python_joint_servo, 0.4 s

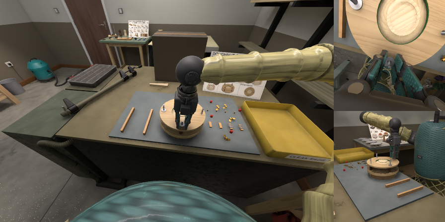R joints 115 36 87 133 -67 -85 -84, 459 -13 144, 1 1 -100, 0 -100 -1, 21. Torso joints 464. Camera 132 11 517, 72 10 -69, 13 -99 0
arm.servo_j([2.015, 0.623, 1.525, 2.317, -1.166, -1.481, -1.470])
arm.gripper.move(0.021)
torso.move(0.464)

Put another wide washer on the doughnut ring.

arm.servo_j([2.003, 0.621, 1.515, 2.325, -1.186, -1.469, -1.464])
arm.gripper.move(0.017)
